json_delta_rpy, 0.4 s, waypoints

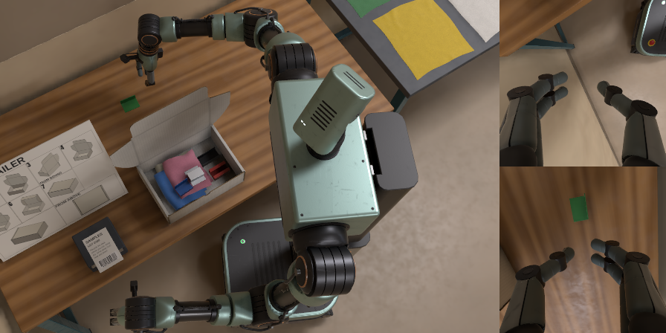R 451 -521 932, 17 5 -98, 26 -97 -1, 22, tips 0 -20 146, 12 19 147, -12 19 147. L 514 229 957, 21 -11 -97, -98 1 -21, 41, tips 0 29 146, 12 -29 147, -12 -29 147. Base. Camera 311 425 2476, -10 -36 -93, -99 11 6

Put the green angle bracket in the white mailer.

{"right": {"position": {"x": -0.1, "y": -0.4, "z": -0.1}, "rotation": {"roll": 0.0, "pitch": -0.1, "yaw": 0.0}, "thumb": {"thumb_x": 0.0, "thumb_y": 0.3, "thumb_z": -0.6}, "index": {"index_x": 0.0, "index_y": -0.2, "index_z": 0.6}, "middle": {"middle_x": 0.0, "middle_y": 0.1, "middle_z": 0.6}}, "left": {"position": {"x": -0.1, "y": -0.5, "z": 0.1}, "thumb": {"thumb_x": 0.0, "thumb_y": -0.8, "thumb_z": -0.1}, "index": {"index_x": 0.0, "index_y": 0.7, "index_z": -0.1}, "middle": {"middle_x": 0.0, "middle_y": 0.7, "middle_z": -0.1}}, "base": {"forward": 7.8, "left": -38.9, "turn_left": 7.0}}
